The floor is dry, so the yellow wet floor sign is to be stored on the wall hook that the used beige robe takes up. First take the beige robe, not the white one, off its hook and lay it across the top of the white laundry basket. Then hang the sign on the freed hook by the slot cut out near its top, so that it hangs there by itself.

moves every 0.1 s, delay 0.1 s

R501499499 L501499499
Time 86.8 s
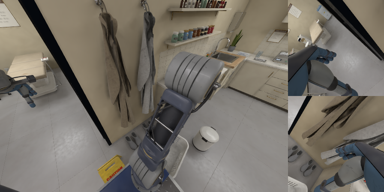C541 R553628362500600500438500578081t513490603i518589604m503590605r489590602e528530298 L374576329500600500562500422081t513510603i518411604m503411605r489410602e441525245 E461542

E506490
E520464
L500499498 E537433
E549410
E551407
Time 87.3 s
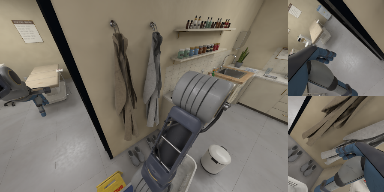C529 R569633352500600500448500585081t513490603i518589604m503590605r489590602e536536293 L388581342500600500552500415081t513510603i518411604m503411605r489410602e443530250 E468529

E540426
hold
hold
hold
hold
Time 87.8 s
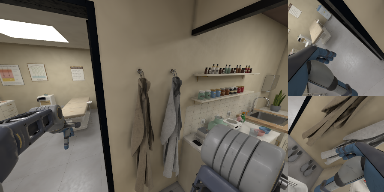C514 R586639341500600500460500592081t513490603i518589604m503590605r489590602e545542286 L404587355500600500540500408081t513510603i518411604m503411605r489410602e447537257 E476515

hold
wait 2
R500497498 L500497498
R500491498e500492500 L500491498e500492500
R500484499e501483500 L500483498e500483500
R500479499e501479501 L501478499e500478500
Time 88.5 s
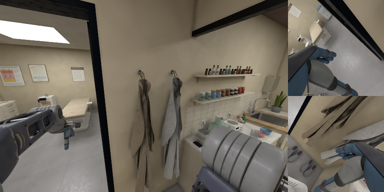C514 R586639341500600500460500592081t513490603i518589604m503590605r489590602e545542286 L405587355500600500540500408081t513510603i518411604m503411605r489410602e447537257 E476514

R500480499e501480501 L501480499e500479500
R500485499e501485500 L500485498e500485500
Re501493500 L500493498
hold
hold
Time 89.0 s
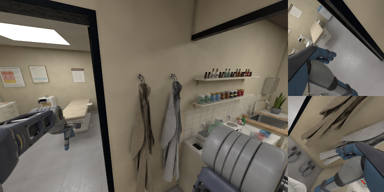C514 R586640341500600500460500592081t513490603i518589604m503590605r489590602e545542286 L405588355500600500540500408081t513510603i518411604m503411605r489410602e447537257 E476514

hold
R500498500
R500497505501499497500
R500496513501497494500
R500495522502495490500
R500494530502494486500
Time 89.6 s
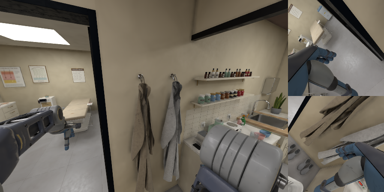C514 R586639347508600501456502590081t513490603i518589604m503590605r489590602e544542287 L405587355500600500540500408081t513510603i518411604m503411605r489410602e447537257 E476514

R499491535503493484500
R497489538504493483500
R495487539504493483500
R492485540505492483500
R489483539506492484500
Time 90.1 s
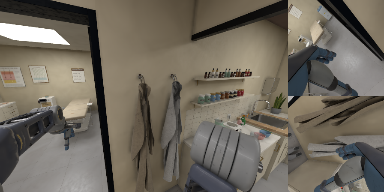C514 R585632370540591512446513583081t513490603i518589604m503590605r489590602e539541292 L405587355500600500540500408081t513510603i518411604m503411605r489410602e447537257 E476514

R486481539506493484500
R483479540507493484500
R480477540508493484500
R477474538508493484500
R474473536508493485500
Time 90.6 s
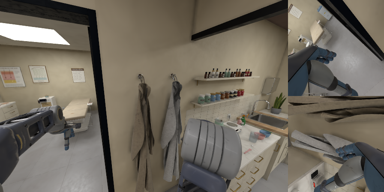C514 R576621391561575528441519578081t513490603i518589604m503590605r489590602e533541295 L405587355500600500540500408081t513510603i518411604m503411605r489410602e447537257 E476514

R472472535509494486500
R470472532510494487500
R468470529510494487500
R466470527509495488500
R464470524509495489500
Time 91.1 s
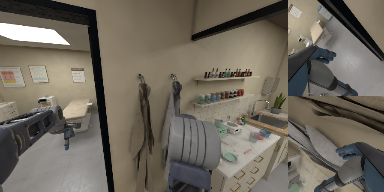C514 R560605409573552546437522575081t513490603i518589604m503590605r489590602e523540298 L405587355500600500540500408081t513510603i518411604m503411605r489410602e447537257 E476514

R464469521510495489500
R463469518510496490500
R461469516510496491500
R460469513510496491500
R459468511511496492500
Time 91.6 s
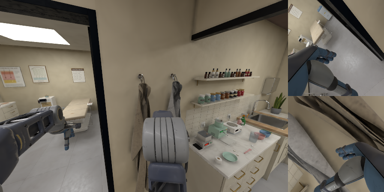C514 R538586421576526560435520574081t513490603i518589604m503590605r489590602e509540299 L405587355500600500540500408081t513510603i518411604m503411605r489410602e447537257 E476514

R457467509511497492500
R458467506511497493500
R456467502511497493500e484501492
R457467499511497494500
R457468496511498495500
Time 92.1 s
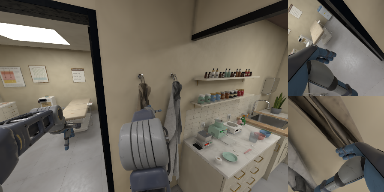C514 R515568424574504567433513573081t513490603i518589604m503590605r489590602e498541295 L405587355500600500540500408081t513510603i518411604m503411605r489410602e447537257 E476514

R457467494511498495500
R457468491511498495500
R459468489511498496500
R459468490511498497500
R460469495510499498500
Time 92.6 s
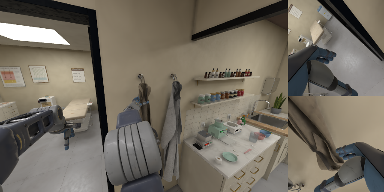C514 R494552420572486568432504573081t513490603i518589604m503590605r489590602e493541290 L405587355500600500540500408081t513510603i518411604m503411605r489410602e447537257 E476514

R464474509507499498500
R471479525505499499500
R479486535
R485491537
R489494530
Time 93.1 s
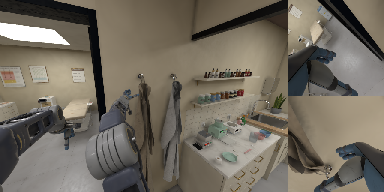C514 R479542436571480567431500573081t513490603i518589604m503590605r489590602e478550303 L405587355500600500540500408081t513510603i518411604m503411605r489410602e448537257 E476514

R492495522
R496497511
R500498503
hold
hold
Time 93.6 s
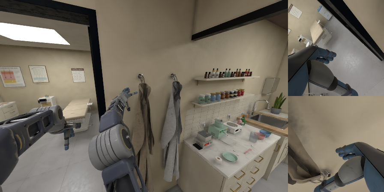C514 R477541440571480568431500572081t513490603i518589604m503590605r489590602e476555310 L405587355500600500540500408081t513510603i518411604m503411605r489410602e447537257 E476514

hold
hold
R501498498
R502497497
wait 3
R508498502501499499500t500504501i500498501m500499500r500496500
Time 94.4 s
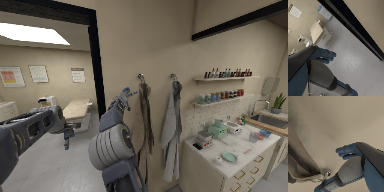C514 R477541440571480568431500572081t513490603i518589604m503590605r489590602e476554309 L405587355500600500540500408081t513510603i518411604m503411605r489410602e447537257 E476514

R517497507502499498500t500515503i500492502m500495500
R525495512503498497500t500505501i500497501m500498500
R528494516504498497500t500499500m500497500
R528493517503498498500m500499500
R524492517501499498500
